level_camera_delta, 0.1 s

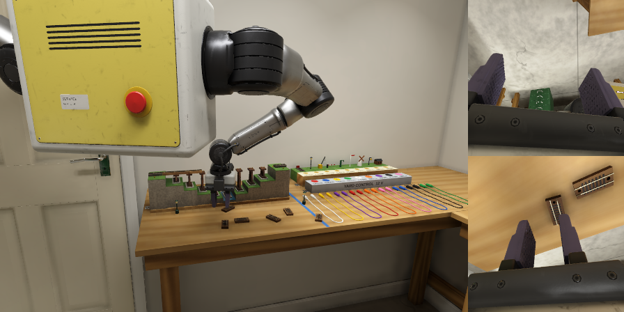R -44 369 867, 0 100 0, 100 0 -10, 32. L -555 -158 906, 0 100 0, 99 0 -16, 94. Base. Camera 444, 0 24 97, 100 0 0

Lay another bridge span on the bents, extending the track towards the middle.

R512518485500488500500 L500500500500500500500 B500500500
